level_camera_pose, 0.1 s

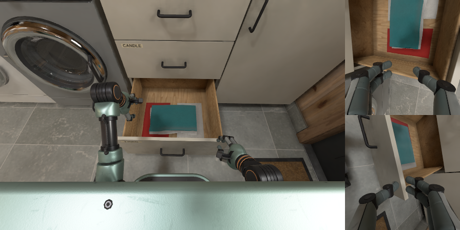R 206 613 208, -18 73 66, 19 -63 76, 13, tips 0 -16 145, 12 14 146, -12 14 146. L -184 593 375, 11 93 34, 2 34 -94, 44, tips 0 31 145, 12 -30 146, -12 -30 147. Base. Head 0 60. Camera 995, 0 87 50, 100 0 0
R551653302482573566519437576013t500500500i500500500m500500500 L454648344511593534502534406044t500500500i500500500m500500500 B500500500 E500500

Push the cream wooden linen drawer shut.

R551658299481569570520433571013 Li500499500
